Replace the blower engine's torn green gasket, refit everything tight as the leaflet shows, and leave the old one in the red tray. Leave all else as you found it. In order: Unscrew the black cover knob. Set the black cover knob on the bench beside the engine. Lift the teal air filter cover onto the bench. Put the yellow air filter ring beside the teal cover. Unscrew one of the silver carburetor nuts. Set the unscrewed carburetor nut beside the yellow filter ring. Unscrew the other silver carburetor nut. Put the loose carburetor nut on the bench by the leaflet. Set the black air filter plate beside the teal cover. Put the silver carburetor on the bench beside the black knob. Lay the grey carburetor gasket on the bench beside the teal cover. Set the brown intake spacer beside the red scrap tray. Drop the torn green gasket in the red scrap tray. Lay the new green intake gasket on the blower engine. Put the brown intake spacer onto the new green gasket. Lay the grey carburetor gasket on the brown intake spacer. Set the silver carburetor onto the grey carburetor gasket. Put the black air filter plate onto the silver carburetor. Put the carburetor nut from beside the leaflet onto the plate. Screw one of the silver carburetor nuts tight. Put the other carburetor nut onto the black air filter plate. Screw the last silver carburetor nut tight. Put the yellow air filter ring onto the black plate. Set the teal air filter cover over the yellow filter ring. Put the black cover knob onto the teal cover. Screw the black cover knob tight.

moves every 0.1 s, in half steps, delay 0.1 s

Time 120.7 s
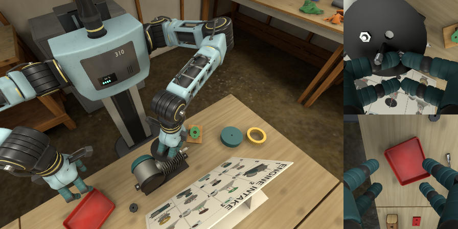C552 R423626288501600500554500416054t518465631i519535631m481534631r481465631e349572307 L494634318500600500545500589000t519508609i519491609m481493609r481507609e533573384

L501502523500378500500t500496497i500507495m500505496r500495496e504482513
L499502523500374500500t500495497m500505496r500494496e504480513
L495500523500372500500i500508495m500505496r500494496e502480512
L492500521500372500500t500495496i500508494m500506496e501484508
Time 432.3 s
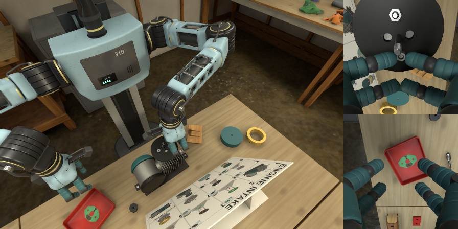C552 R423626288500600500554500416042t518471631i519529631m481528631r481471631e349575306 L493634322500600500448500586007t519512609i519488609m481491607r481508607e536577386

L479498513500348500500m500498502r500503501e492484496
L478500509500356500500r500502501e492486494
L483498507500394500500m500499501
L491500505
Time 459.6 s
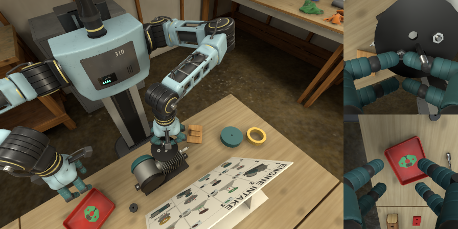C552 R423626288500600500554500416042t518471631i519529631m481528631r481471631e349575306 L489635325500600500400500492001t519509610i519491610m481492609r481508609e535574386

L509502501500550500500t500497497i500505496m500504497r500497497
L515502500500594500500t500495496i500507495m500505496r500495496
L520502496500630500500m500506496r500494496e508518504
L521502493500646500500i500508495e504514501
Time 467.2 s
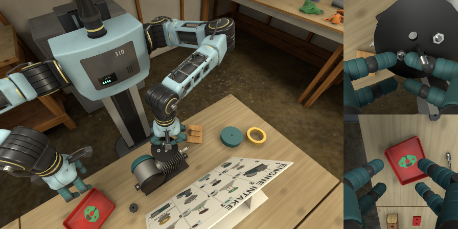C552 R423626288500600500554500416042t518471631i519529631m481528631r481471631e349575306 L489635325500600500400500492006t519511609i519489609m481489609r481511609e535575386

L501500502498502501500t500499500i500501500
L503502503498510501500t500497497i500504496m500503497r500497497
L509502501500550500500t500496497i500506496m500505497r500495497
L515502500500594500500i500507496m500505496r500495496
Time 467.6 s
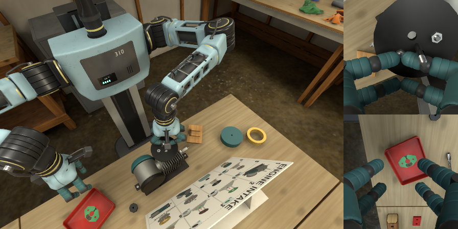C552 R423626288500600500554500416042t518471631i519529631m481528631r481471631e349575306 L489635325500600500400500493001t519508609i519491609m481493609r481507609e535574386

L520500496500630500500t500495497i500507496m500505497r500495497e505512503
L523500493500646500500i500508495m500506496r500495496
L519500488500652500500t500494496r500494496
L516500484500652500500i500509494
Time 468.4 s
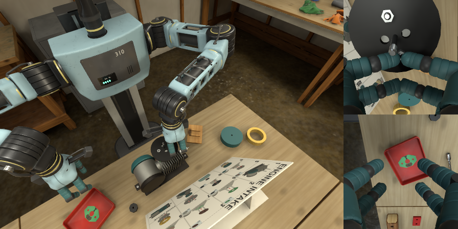C552 R423626288500600500554500416042t518471631i519529631m481528631r481471631e349575306 L494635321500600500483500599000t519508609i519492609m481495608r481506608e536579385

L496500487498604501500t500492494i500512491m500509493r500491493
L498500492500558500500
L499500498499522498500t500491493i500513490m500510492r500490492
hold
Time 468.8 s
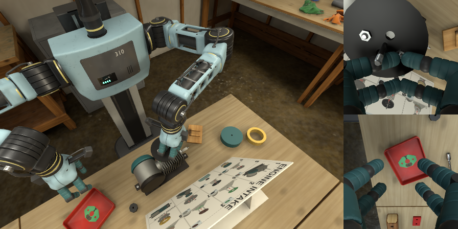C552 R423626288500600500554500416042t518471631i519529631m481528631r481471631e349575306 L494635318499600500546500589000t519508609i519492609m481495608r481505608e534580383

L501500502i500514488m500511491r500489491
Li500513490m500510492r500490492
Lt500495496i500507495m500505496r500495496
Lt500500501i500500501m500499500r500501500
L502500506500474500500t500502500i500498500m500498500r500502500
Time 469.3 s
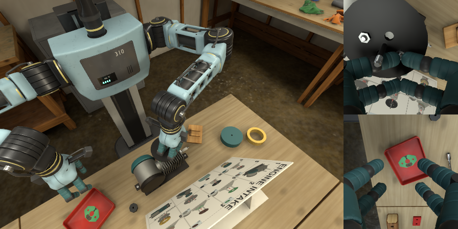C552 R423626288500600500554500416042t518471631i519529631m481528631r481471631e349575306 L494635318500600500549500587000t519508609i519492609m481495608r481505608e534580383

L504500513500428500500t500504500i500496500m500497500r500503500
L505502522500384500500e511494515
L502500527500358500500i500498500e512490517
L496498528500350500500e509486516
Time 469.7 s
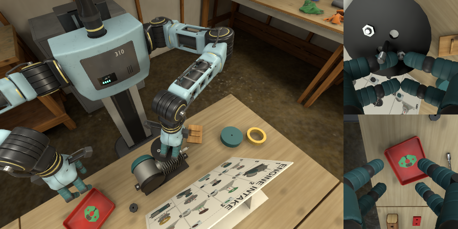C552 R423626288500600500554500416042t518471631i519529631m481528631r481471631e349575306 L494635319500600500520500598006t519511609i519489609m481492608r481508608e535580384

L491498526500348500500m500498500r500502500e506484513
L488498523500348500500m500498501r500502501
L483500520500348500500m500498501r500502501
L480500515500348500500
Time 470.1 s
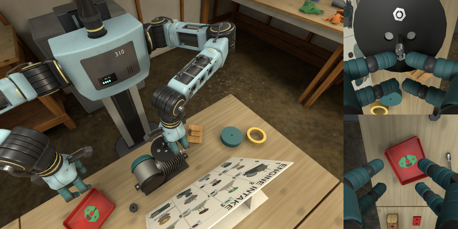C552 R423626288500600500554500416042t518471631i519529631m481528631r481471631e349575306 L493635323500600500439500580008t519512609i519488609m481490608r481510608e536577386

L478500511500346500500e492484494
L481498506500372500500
L487498506500418500500
hold
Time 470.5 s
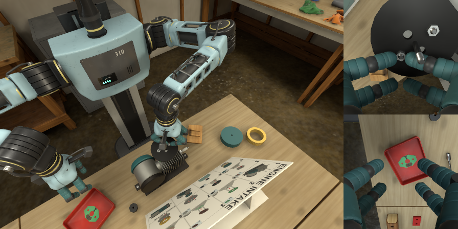C552 R423626288500600500554500416042t518471631i519529631m481528631r481471631e349575306 L490635324500600500400500508008t519512609i519488609m481489609r481511609e535575386

hold
L501500502
hold
Lt500495500i500505500m500505501r500495501
hold
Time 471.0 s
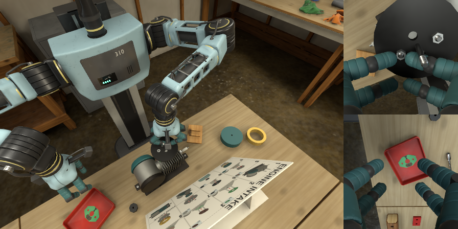C552 R423626288500600500554500416042t518471631i519529631m481528631r481471631e349575306 L489635325500600500400500491008t519512609i519488609m481489609r481511609e535575386

Lt500495500i500505500m500505500r500495500
L501500502500502500500t500497498i500504497m500504497r500496497
L503502501500510500500t500498497
L509502501500550500500t500496497i500506496m500505496r500495496
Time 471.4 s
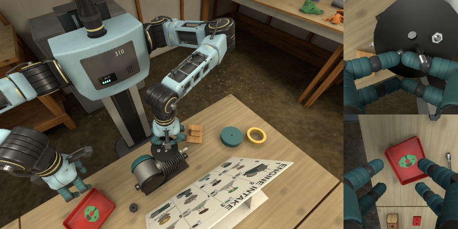C552 R423626288500600500554500416042t518471631i519529631m481528631r481471631e349575306 L489635325500600500400500492001t519508610i519491610m481493610r481507609e535575386

L516500499500594500500i500507496m500505496r500495496
L522500495500630500500e508516506
L522500491500646500500t500495497i500508495m500506496r500494496e505514503
L519502488500652500500e501514497
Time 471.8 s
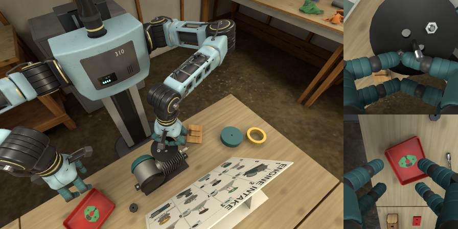C552 R423626288500600500554500416042t518471631i519529631m481528631r481471631e349575306 L491635324500600500405500532000t519508609i519492609m481494608r481506608e536576386

L516502484500652500500t500494496i500509494m500507495r500493495e498514492
L513502481500652500500e494516487
L508502479500652500500t500493495i500510493m500508494r500492494e491514484
L502502479500652500500e488512483
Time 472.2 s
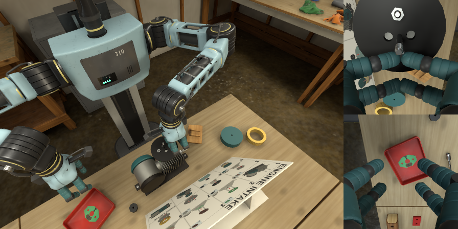C552 R423626288500600500554500416042t518471631i519529631m481528631r481471631e349575306 L494635322500600500462500593000t519508609i519492609m481494608r481505608e536578386

L498502480500644500500t500492494i500511492m500509493r500491493e485508480
L498502486500604500500e489508485
L498500492499560498500t500491494i500512491m500510492r500490492
hold
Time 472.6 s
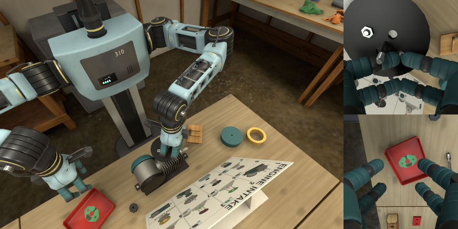C552 R423626288500600500554500416042t518471631i519529631m481528631r481471631e349575306 L494635318499600500540500592000t519508609i519492609m481495608r481505608e534580383

Lt500491493i500513489m500511491r500489491
L501502502498500501500
Lt500490492i500515488m500512490r500488490
hold
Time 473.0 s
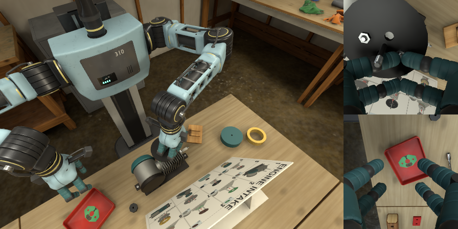C552 R423626288500600500554500416042t518471631i519529631m481528631r481471631e349575306 L494635318500600500549500587000t519508609i519492609m481495608r481505608e534580383

Lt500489491i500515487m500513489r500487489
Lt500494496i500508494m500507495r500493495
Lt500501500i500500499m500499500r500501500
L502502506500472500500t500502500i500498500m500498500r500502500
L504502513502426499500t500504500i500496500m500496500r500504500
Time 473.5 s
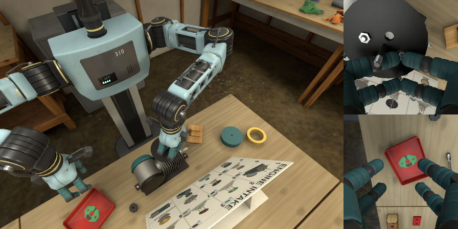C552 R423626288500600500554500416042t518471631i519529631m481528631r481471631e349575306 L494635318499600500549501587001t519508609i519492609m481494609r481506608e534580383

L505500522502384499500
L502500527500360500500i500498500e512490517
L498498526500352500500e509486514
L493498525500348500500m500499500r500502500e506484511
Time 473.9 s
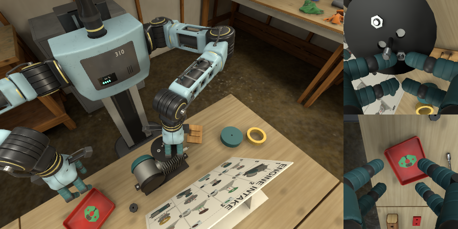C552 R423626288500600500554500416042t518471631i519529631m481528631r481471631e349575306 L494635320500600500489500599007t519512609i519488609m481490609r481509608e535580385

L488498523500346500500m500498500e502486508
L483498520500346500500e499486503
L480500517500348500500r500501501e496486499
L476498512500348500500e492486494
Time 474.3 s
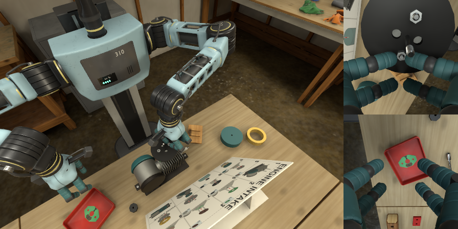C552 R423626288500600500554500416042t518471631i519529631m481528631r481471631e349575306 L492635324500600500417500556007t519512609i519488609m481489609r481511608e536577387

L482500508501374502500e491488492
L487500506501418502500e494494494
hold
L499498503
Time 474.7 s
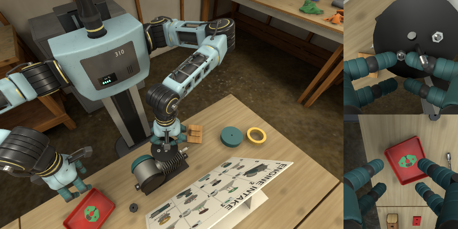C552 R423626288500600500554500416042t518471631i519529631m481528631r481471631e349575306 L489635325500600500400500494007t519512609i519488609m481488609r481511609e535575386

Lt500499500
hold
Lt500495500i500505500m500505501r500495500
Lt500495500
Lt500495500i500505500m500505500r500495500
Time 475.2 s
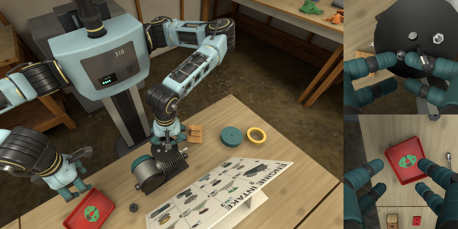C552 R423626288500600500554500416042t518471631i519529631m481528631r481471631e349575306 L489635325499600500400499492005t519511610i519489609m481489609r481511609e535575386

L501500502501502497500t500499499i500500499m500501499r500499499
L503502501501510497500t500497497i500505496m500504496r500496496
L509502501500550500500t500495496i500507495m500505496r500495496
L517500501500594500500m500506496r500494496
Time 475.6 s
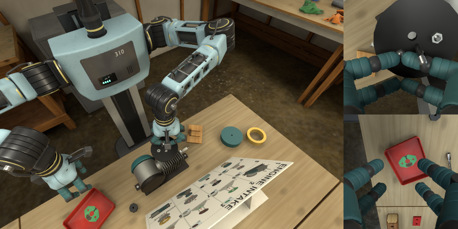C552 R423626288500600500554500416042t518471631i519529631m481528631r481471631e349575306 L489635324500600500400500493001t519508609i519491609m481493609r481507609e535575386

L522500497500630500500i500508496e508514506
L523500493500646500500i500508495m500506497r500494497e504514501
L519502488500650500500t500494496i500509494m500506496r500494496e501514497
L516502484500652500500e498514492
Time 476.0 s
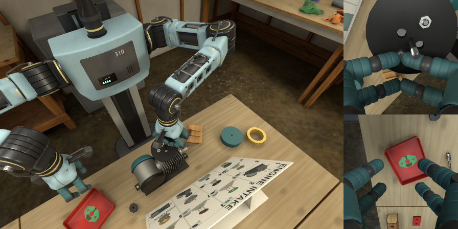C552 R423626288500600500554500416042t518471631i519529631m481528631r481471631e349575306 L492635324500600500414500552000t519508609i519492609m481494608r481506608e536577386

L513502481500652500500t500493495i500510493m500507494r500493494e494514489
L508502479500652500500e491512486
L502502479500652500500i500511492m500508494r500492494e488512483
L498500480500644500500t500492494i500511491m500509493r500491493e488514483
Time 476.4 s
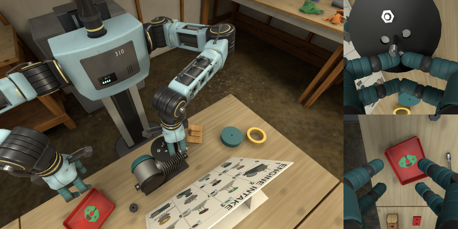C552 R423626288500600500554500416042t518471631i519529631m481528631r481471631e349575306 L494635321500600500483500599000t519508609i519492609m481494608r481505608e536579385

L498500486500604500500e489508485
L498500492500558500500t500491493i500513490m500510492r500490492
hold
hold
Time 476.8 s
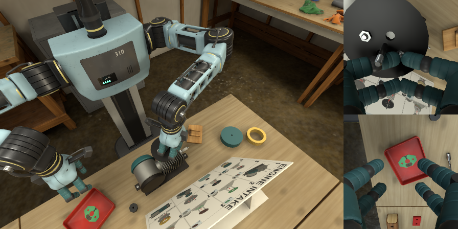C552 R423626288500600500554500416042t518471631i519529631m481528631r481471631e349575306 L494635318500600500546500589000t519508609i519492609m481495608r481505608e534580383

Lt500490492i500514488m500511491r500489491
hold
Lt500495496i500508494m500506495r500494495
Lt500500501i500500501m500499500r500501500
L504500505499474498500t500502500i500498500m500498500r500502500
L504500513499428498500t500504500i500496500m500497500r500503500
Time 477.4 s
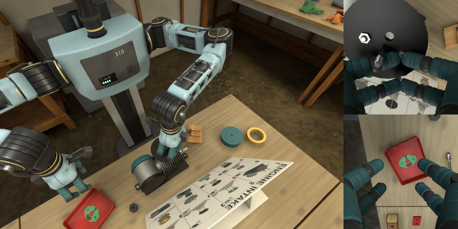C552 R423626288500600500554500416042t518471631i519529631m481528631r481471631e349575306 L493635318500600500549500587000t519508609i519492609m481494608r481506608e534580383

L505502522499384498500
L502500527500358500500i500498500e511492515
L498498528500350500500r500501500e509486514
L491498526500348500500m500498500r500502500e506482513
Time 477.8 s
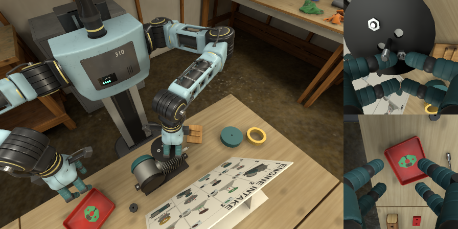C552 R423626288500600500554500416042t518471631i519529631m481528631r481471631e349575306 L494635320500600500499500600007t519512609i519488609m481491608r481508608e535580384

L486498523500348500500m500498501r500502501
L483500520500348500500t500499500m500498501r500502501
L482500516500348500500r500502501
L478500511500348500500e495488497
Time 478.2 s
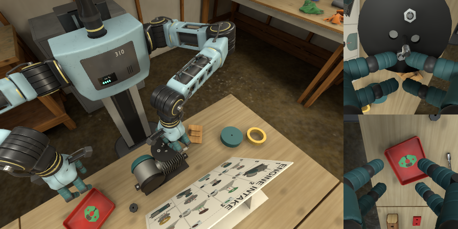C552 R423626288500600500554500416042t518471631i519529631m481528631r481471631e349575306 L492635323500600500424500565007t519512610i519488609m481490608r481510608e536577386

L482498508500372500500e492484494
L487498504500418500500
hold
hold
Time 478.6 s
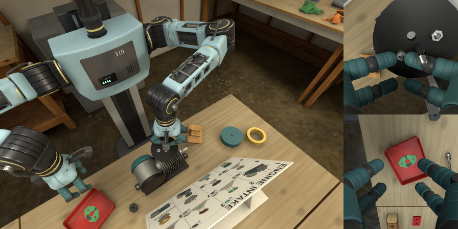C552 R423626288500600500554500416042t518471631i519529631m481528631r481471631e349575306 L489635324500600500400500497007t519511609i519488609m481489609r481511609e535575386

hold
Lt500500499
Lt500495499i500505499m500505500r500495500
hold
Lt500495500i500505500r500495500
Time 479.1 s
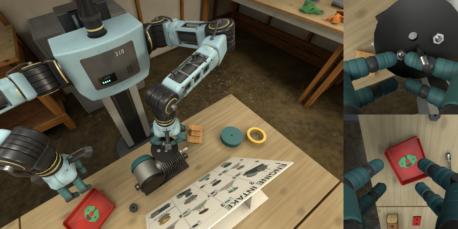C552 R423626288500600500554500416042t518471631i519529631m481528631r481471631e349575306 L489635325500600500400500492005t519511609i519489609m481490609r481511609e535575386

Lt500500499i500501500m500501500r500499500
L503502503498510501500t500494495i500510492m500509493r500491493
L509502501500550500500t500488488i500518482m500517483r500483483
L515500501500594500500t500484483i500522474m500521475r500479475
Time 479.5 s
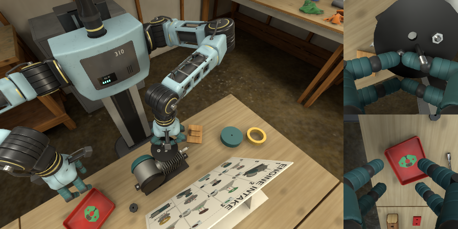C552 R423626288500600500554500416042t518471631i519529631m481528631r481471631e349575306 L489635324500600500400500493001t519508609i519492609m481494608r481507609e535575386

L520500498500630500500t500484484m500519478r500480478
L521500493500646500500t500483484i500523474m500519479e505514503
L519500488500650500500e502512499
L516500484500652500500e495508491
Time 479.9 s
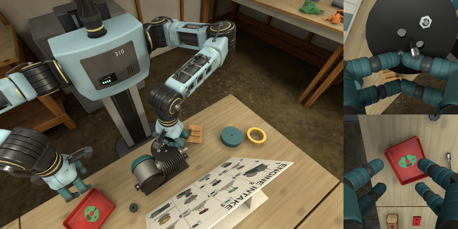C552 R423626288500600500554500416042t518471631i519529631m481528631r481471631e349575306 L492635324500600500414500552000t519508609i519492609m481496606r481505607e536577386

L513500481500652500500
L508500479500652500500
L502500479500652500500
L498500480498644501500e488510483
